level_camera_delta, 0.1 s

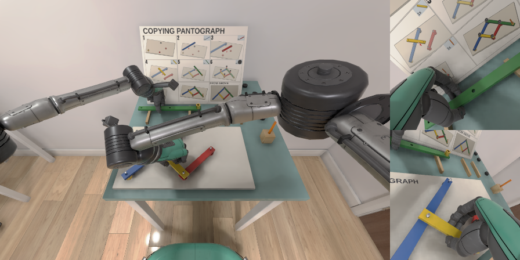R -74 433 243, -2 100 0, 71 1 71, 15, tips 15 30 124, 24 60 125, 6 60 125, -10 40 62, -19 36 59. L -147 448 503, 0 100 0, -4 0 -100, 19, tips 15 -27 125, 23 -61 126, 6 -63 126, -10 -40 66, -21 -39 59. Base. Head 0 40. Camera 473, 0 77 64, 100 0 0

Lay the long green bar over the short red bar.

R500500500500500500485t502521492i498489496m500490496r500500499l501500500 L500500500500500500483t500499499i500502499m500506499r500500500l500500500 B500500500
